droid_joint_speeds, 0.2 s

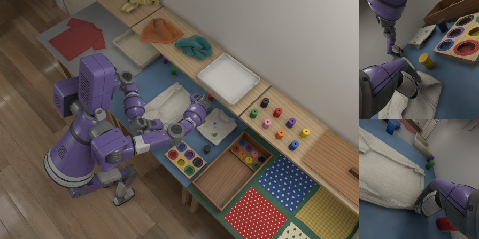R joints 109 21 -89 43 116 -54 -70, 682 -101 751, 12 -3 -99, 24 97 0, 0, tips 16 43 122, 21 55 125, 4 53 123, -13 51 121. L joints 102 4 -100 119 29 -102 97, 373 -107 763, 4 8 -100, -97 23 -2, 0, tips 16 -43 121, 20 -58 124, 4 -56 124, -13 -55 122. Torso joints 320. Base. Camera -7 -773 2353, 30 36 -88, 78 -62 1

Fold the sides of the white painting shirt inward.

[0.00, 0.00, 0.00, 0.00, 0.00, 0.00, 0.00, 1.00, 0.000, 0.000, 0.000, 0.000, 0.000, 0.000, 0.000, 0.000, 0.000, 0.000, 0.000, 0.000, 0.13, 0.10, 0.16, 0.13, 0.19, 0.09, -0.25, 1.00, 0.003, -0.007, 0.002, 0.000, 0.000, 0.000, 0.000, 0.000, 0.000, 0.000, 0.005, 0.000, 0.000, 0.000, 0.000, 0.00]
